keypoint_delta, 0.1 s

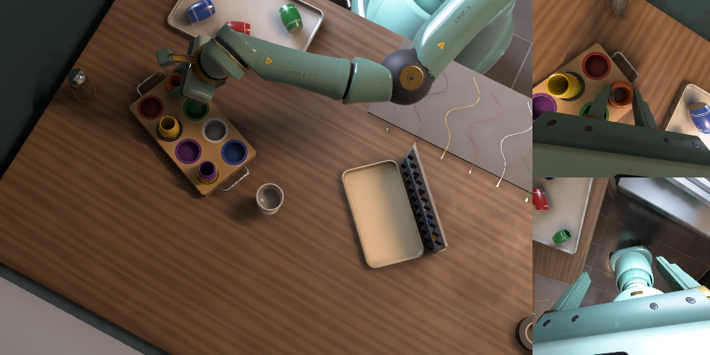R 132 1095 859, 0 100 0, -16 0 99, 110. L -116 1281 514, -49 87 9, 18 0 98, 37. Camera 1324, 4 97 25, 100 -4 0

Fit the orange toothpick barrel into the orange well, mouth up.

R500500500 L499501500504499514498500485
